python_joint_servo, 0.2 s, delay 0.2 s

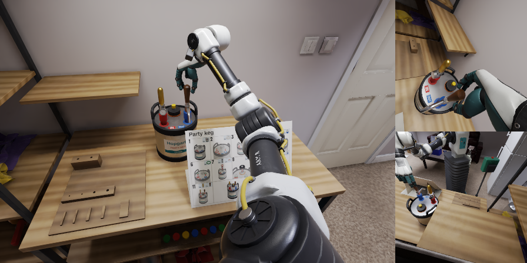R joints 43 66 76 62 -88 -10, 467 -636 355, 1 -2 -100, 100 -7 1, 37, tips 15 21 125, 24 73 126, 7 72 125, -10 40 66, -22 39 60. Torso joints 366. Base. Head -56 38. Camera 51 -78 699, 42 -65 -63, -83 -56 2
arm.servo_j([0.756, 1.147, 1.335, 1.082, -1.533, -0.166])
arm.gripper.move(0.037)
arm.move_thumb(0.015, 0.021, 0.125)
arm.move_index(0.024, 0.073, 0.126)
arm.move_middle(0.007, 0.072, 0.125)
arm.move_ring(-0.010, 0.040, 0.066)
arm.move_little(-0.022, 0.039, 0.060)
torso.move(0.366)
base.move(0.000, 0.000, 0.000)
head.move(-0.979, 0.663)

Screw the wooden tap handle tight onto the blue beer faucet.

arm.servo_j([1.034, 1.032, 1.060, 1.062, -1.720, -0.629])
arm.gripper.move(0.013)
arm.move_thumb(0.015, 0.034, 0.125)
arm.move_index(0.024, 0.060, 0.126)
arm.move_middle(0.007, 0.060, 0.125)
arm.move_little(-0.021, 0.039, 0.060)
